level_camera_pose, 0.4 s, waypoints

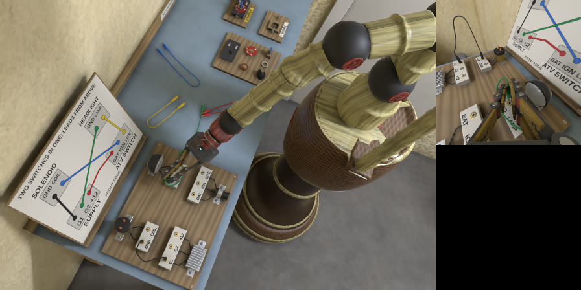R 16 1142 366, -64 58 -50, -63 -3 78, 9. Base. Camera 2127, 14 91 39, 99 -15 0
R504786342436558450437497578009 B500500500

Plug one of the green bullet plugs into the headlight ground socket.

R503789342436558450437497578000
